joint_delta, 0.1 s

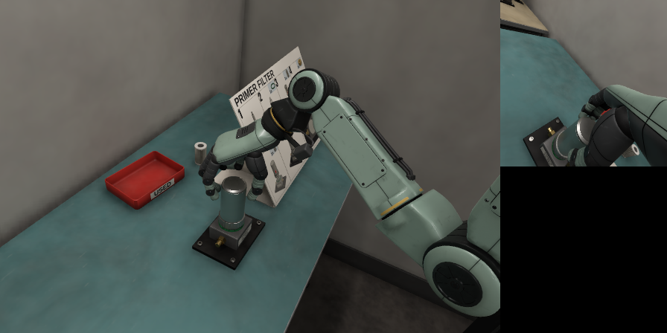R joints 40 -5 117 27 -87 -45, 449 -172 145, -1 1 -100, 99 17 -1, 56, tips 20 18 149, 31 93 150, 8 93 150, -14 48 77. Torso joints 825. Camera 326 337 636, 14 -77 -63, -96 -25 9

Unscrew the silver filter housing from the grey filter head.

R458460539401578671498t500501500i500499500m500501500r500500503
